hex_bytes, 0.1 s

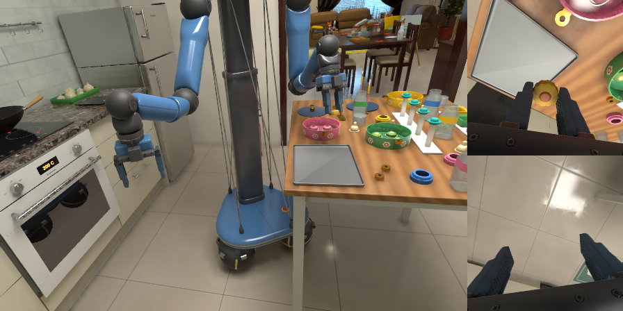R -305 406 658, 0 100 0, 95 0 31, 94. L 328 357 929, 5 93 -36, 97 4 24, 34. Base. Camera 519, -5 48 88, 99 10 0

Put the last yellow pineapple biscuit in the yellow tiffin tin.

80080080080080080000085F9277DE7B57F57F8A55800800800
